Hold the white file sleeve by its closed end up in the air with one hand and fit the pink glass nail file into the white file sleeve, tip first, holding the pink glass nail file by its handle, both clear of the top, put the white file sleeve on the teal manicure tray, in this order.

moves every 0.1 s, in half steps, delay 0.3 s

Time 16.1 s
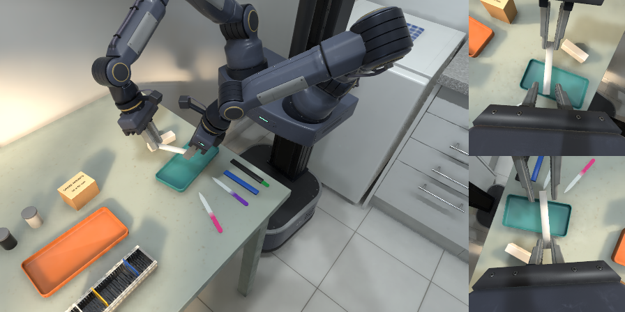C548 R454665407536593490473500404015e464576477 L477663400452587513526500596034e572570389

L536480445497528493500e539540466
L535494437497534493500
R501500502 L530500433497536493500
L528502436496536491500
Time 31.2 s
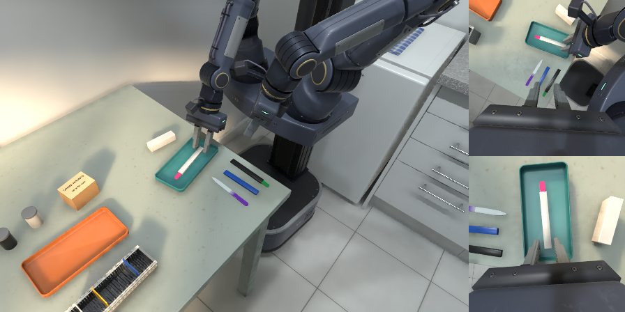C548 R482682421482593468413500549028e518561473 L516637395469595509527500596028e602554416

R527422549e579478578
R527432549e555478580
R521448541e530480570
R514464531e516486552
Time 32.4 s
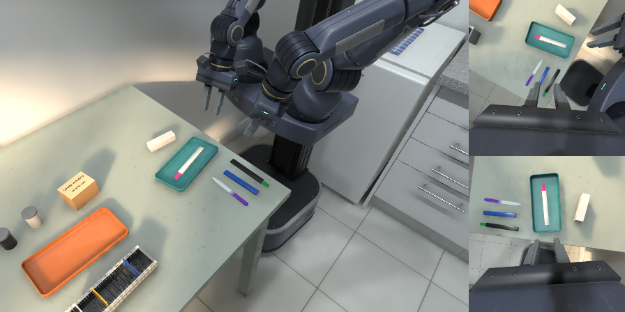C548 R490656435482593468413500549028e538551500 L516637395469595509527500596028e602554416

hold
hold
hold
hold
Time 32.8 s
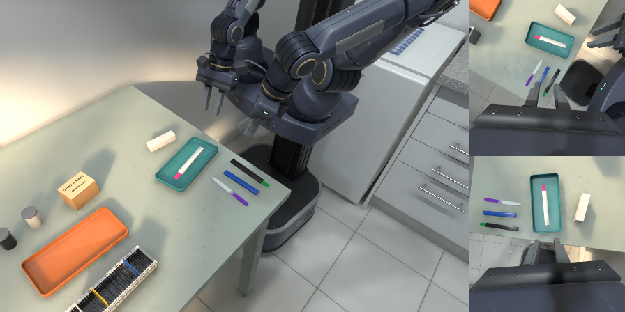C548 R490657435482593468413500549028e538551500 L516637395469595509527500596028e602554416

hold
hold
hold
hold
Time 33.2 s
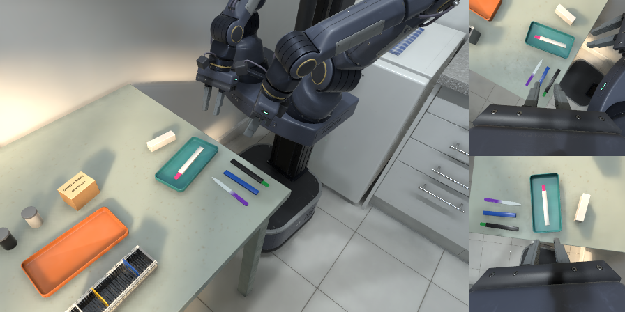C548 R490657435482593468413500549028e538551500 L516637395469595509527500596028e602554416

done
